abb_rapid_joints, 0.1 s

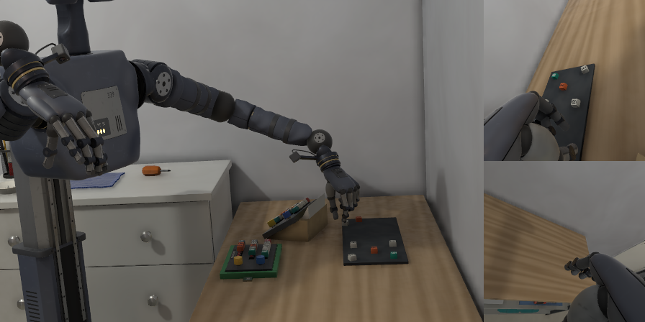R joints 36 100 -15 117 -88 72 -155, 436 -428 442, 0 0 -100, 100 0 0, 96, tips 15 -12 123, 21 106 124, 4 106 125, -13 107 122, -28 104 102. L joints -7 71 -9 74 110 -46 -60, 434 557 72, -1 -2 -100, -89 46 0, 11, tips 15 -29 125, 15 -65 125, 6 -44 75, -10 -40 66, -21 -39 60. Torso joints 793. Base. Camera 1296 -1282 675, -53 83 -21, 85 52 -7
T_ROB_R: MoveAbsJ [36.5,100.0,-14.5,116.9,-87.6,72.1,-154.7], vmax, fine, tool0;
T_ROB_R: g_MoveTo 96.0;
T_ROB_R: Set_thumb [14.9,-12.0,123.1];
T_ROB_R: Set_index [21.1,105.6,124.2];
T_ROB_R: Set_middle [3.9,106.3,125.3];
T_ROB_R: Set_ring [-12.6,106.7,121.6];
T_ROB_R: Set_little [-28.2,104.4,102.2];
T_ROB_L: MoveAbsJ [-7.2,71.0,-9.2,73.5,110.2,-46.0,-59.7], vmax, fine, tool0;
T_ROB_L: g_MoveTo 10.9;
T_ROB_L: Set_thumb [15.0,-28.6,124.6];
T_ROB_L: Set_index [15.4,-65.3,125.2];
T_ROB_L: Set_middle [6.1,-43.8,74.5];
T_ROB_L: Set_ring [-10.1,-40.3,65.9];
T_ROB_L: Set_little [-21.4,-39.2,59.9];
Set_torso [792.8];
Set_base [0.0,0.0,0.0];

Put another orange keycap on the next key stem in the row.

T_ROB_R: MoveAbsJ [36.5,99.9,-14.5,116.9,-87.7,72.1,-154.7], vmax, fine, tool0;
T_ROB_L: MoveAbsJ [-13.5,75.3,-9.2,72.0,110.6,-33.4,-43.9], vmax, fine, tool0;
T_ROB_L: g_MoveTo 10.7;
T_ROB_L: Set_thumb [15.1,-28.7,124.6];
T_ROB_L: Set_index [15.3,-65.6,125.2];
T_ROB_L: Set_middle [5.7,-43.7,74.1];
T_ROB_L: Set_little [-21.2,-39.3,60.0];
